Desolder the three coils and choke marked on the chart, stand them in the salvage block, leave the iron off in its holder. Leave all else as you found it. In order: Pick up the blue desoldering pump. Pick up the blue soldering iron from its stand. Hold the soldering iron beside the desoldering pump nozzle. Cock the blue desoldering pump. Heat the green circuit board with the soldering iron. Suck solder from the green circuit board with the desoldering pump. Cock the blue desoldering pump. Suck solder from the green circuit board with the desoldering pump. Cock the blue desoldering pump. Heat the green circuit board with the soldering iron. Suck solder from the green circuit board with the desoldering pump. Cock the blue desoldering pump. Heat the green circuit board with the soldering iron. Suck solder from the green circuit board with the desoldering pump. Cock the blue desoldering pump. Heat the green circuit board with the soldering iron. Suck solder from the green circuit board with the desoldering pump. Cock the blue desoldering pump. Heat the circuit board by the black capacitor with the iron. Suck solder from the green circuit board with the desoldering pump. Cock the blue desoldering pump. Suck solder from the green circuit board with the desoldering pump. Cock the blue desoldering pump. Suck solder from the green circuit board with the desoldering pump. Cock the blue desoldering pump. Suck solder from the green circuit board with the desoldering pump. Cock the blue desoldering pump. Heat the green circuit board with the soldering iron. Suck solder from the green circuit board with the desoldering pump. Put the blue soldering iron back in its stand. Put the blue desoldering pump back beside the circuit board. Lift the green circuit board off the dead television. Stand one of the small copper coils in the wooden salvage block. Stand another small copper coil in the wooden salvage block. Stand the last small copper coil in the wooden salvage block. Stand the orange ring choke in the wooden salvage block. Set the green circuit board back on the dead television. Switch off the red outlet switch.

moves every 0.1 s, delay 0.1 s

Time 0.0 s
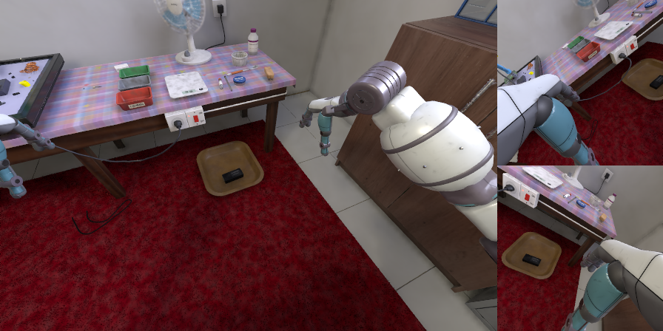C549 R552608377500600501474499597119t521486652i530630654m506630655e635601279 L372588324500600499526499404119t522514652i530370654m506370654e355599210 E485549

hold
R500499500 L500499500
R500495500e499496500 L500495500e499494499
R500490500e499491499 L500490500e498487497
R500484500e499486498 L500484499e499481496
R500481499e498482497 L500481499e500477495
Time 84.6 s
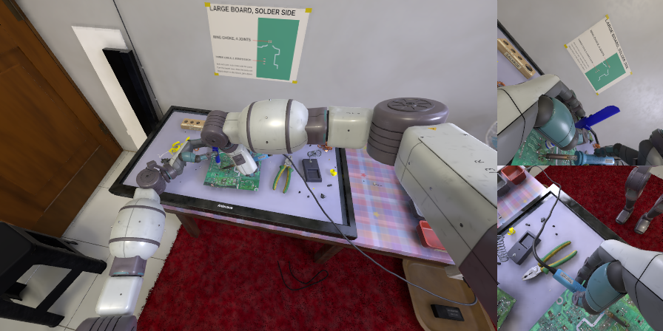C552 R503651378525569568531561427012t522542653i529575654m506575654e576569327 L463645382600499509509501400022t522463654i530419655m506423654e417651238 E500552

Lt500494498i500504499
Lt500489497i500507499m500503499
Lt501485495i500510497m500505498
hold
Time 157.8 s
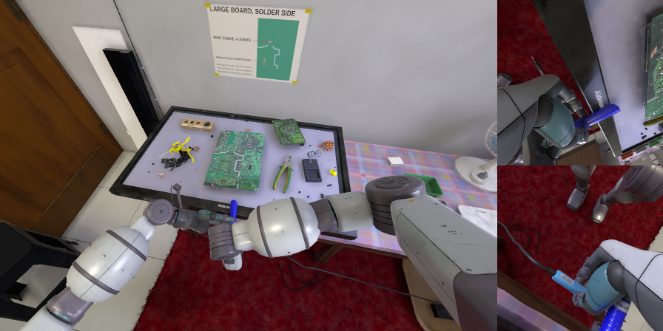C552 R488701312509571570490570430013t520542653i530575654m505576655e585607306 L480680323600500498500400500022t521461653i530416655m506421655e377635221 E500552

L500501502
hold
hold
hold
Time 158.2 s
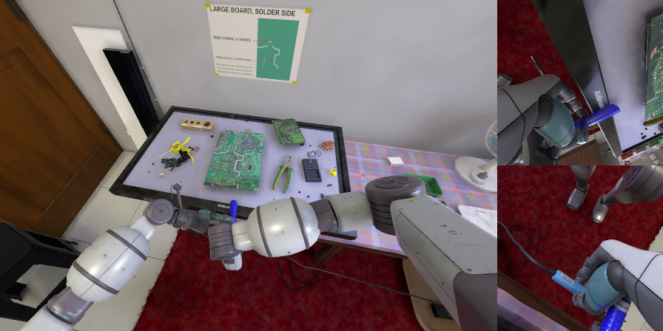C552 R488701312509571570490570430013t520542653i530575654m505576655e585607306 L480680323600500498500400500022t521462653i530416655m505421655e377635221 E500552

R502501500 L500501500
R501501490
R501502480 L500501499
R500502472
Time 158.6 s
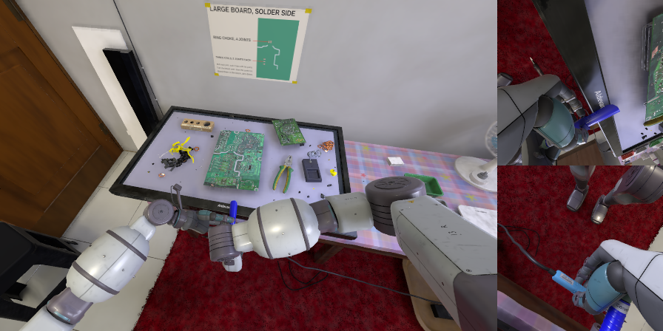C552 R488701309509573568490569428013t520542653i530575654m505576655e585608304 L480680323600500498500400500022t520462653i530416655m505421655e376635220 E500552

R500500464 L500498500
R500497460 L500495500
R507488460e505505494 L498484501
R515477469 L495472502
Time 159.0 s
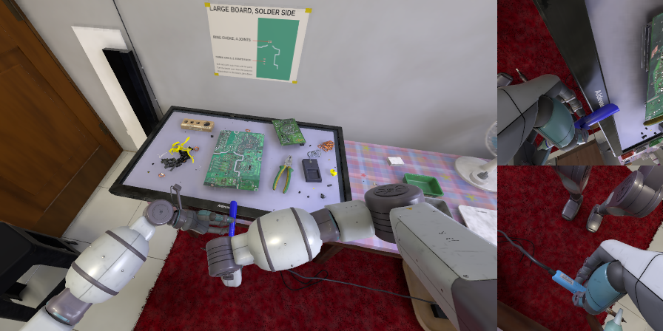C552 R488701295510575566489566426013t520542653i529575654m505576655e586612301 L480679322600500498500400500022t521461653i530416655m505422655e376634220 E500552

R523464485500499498500 L493465504502500500500
R527457500499498495500 L492466506505500500500
R529452510499497494500 L490469511511500500500
R530452513500497493500 L489473515516499500500
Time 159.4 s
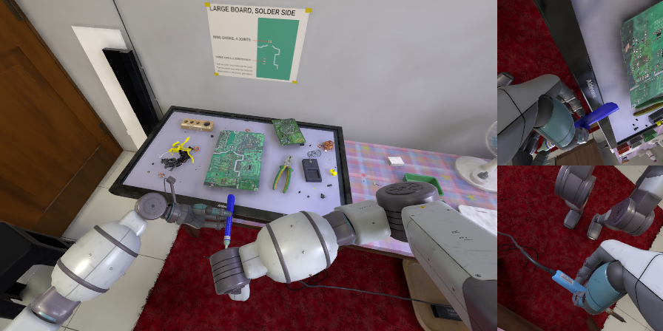C552 R498686290511575565493566425013t520542653i529575654m505576655e595603303 L477666324600501498501400495022t521461653i530416655m505422655e370630221 E500552

R530451514500498493500 L489474518519499500500
R530451514500498493500 L489475519520499500500
R529452515500498494500e519463511 L488474520521499500500
R527455517500497494500 L488476519521498500500
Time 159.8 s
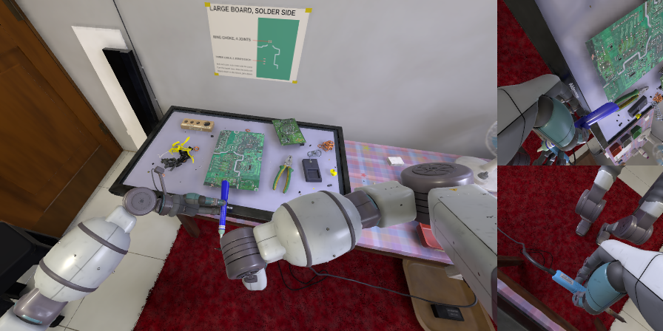C552 R510667294514574565501566425013t520542653i529575654m505576655e604590307 L472655332600502499501405469022t521461653i530416655m505422655e369629219 E500552

R522461525500497493500 L489476520521498500500
R516468534500498494500 L490477521520498500500
R508477545500499494500 L491479523520498500500
R503484552500499495500 L492482526520498500500
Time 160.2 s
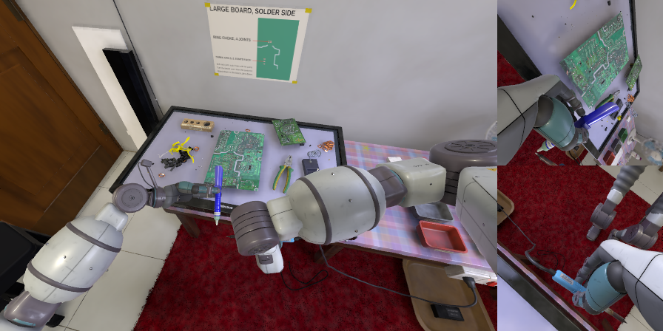C552 R518652305517574566509565425013t520542653i529575654m505576655e608577311 L468646340600503502503418443022t521461653i530416655m505422655e369630218 E500552

R500489556500498495500 L494487528520498500500
R499489558501498496500 L495489531520498500500
R498490558501498496500 L497492532520498500500
R497490558501498496500e487481513 L499493534521498500500
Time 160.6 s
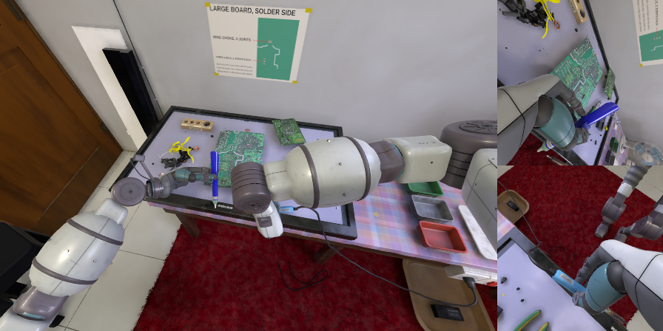C552 R518647328520573566514564425013t521542653i529575654m505576655e606570315 L465641352600503504505437423022t521461653i530416655m505422655e375634221 E500552

R498490558500498495500e485481514 L499495534521498500500
R498490558500498496500e484483513 L498496535520498500500
R498490557500498496500 L498495535520498500500
R498490557501497496500 L499494535520498501500
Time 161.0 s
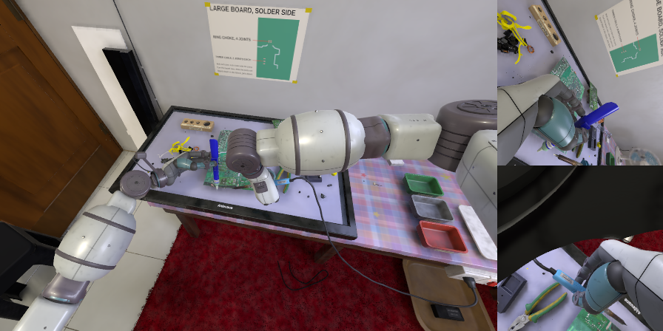C552 R518644348523572566520563424013t521542653i529575654m505576655e601564319 L465638364600502506506458409022t521461653i530416655m505422655e383638226 E500552

R495493553501497496500 L500495534520498501500
R491498548501498497500 L499495534520498500500
R485506536501499498500 L499499531518498500500
R480512526 L499503526516498500500
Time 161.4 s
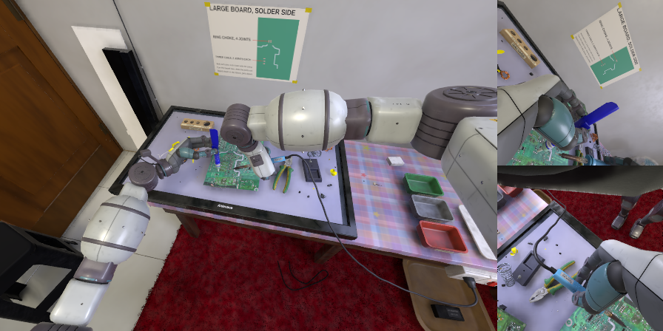C552 R516641370525571566525561425012t521542653i529575654m505575654e593561324 L465636378600501507507485401022t521461653i530416655m505422655e397644236 E500552

R476517518e470507508 L499512515
R476517515 L499517506504499500500
R484512509t502529488 L500513501
hold
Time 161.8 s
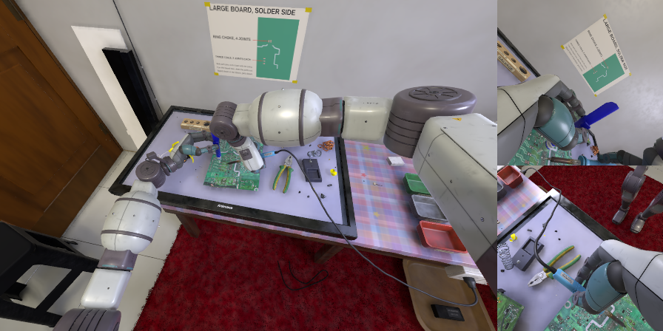C552 R506648379526570566525561425012t521542653i529575654m505575654e579565327 L464641385600500509509501400022t521461653i530416655m505422655e408647241 E500552

R500500500
hold
hold
L499500500
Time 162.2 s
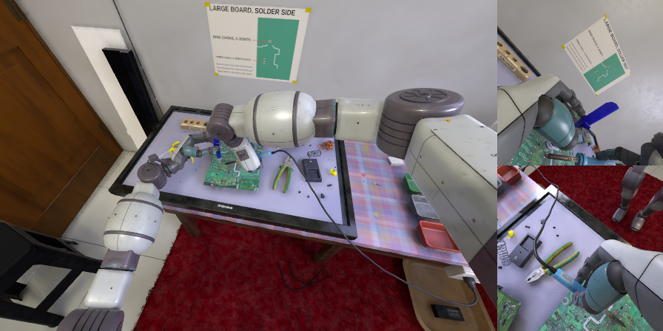C552 R506648380525570567525562426012t521542653i529575654m505575654e579565327 L464641386600500509509501400022t521461653i530416655m505422655e408647241 E500552

hold
L499499499
L499499499
hold
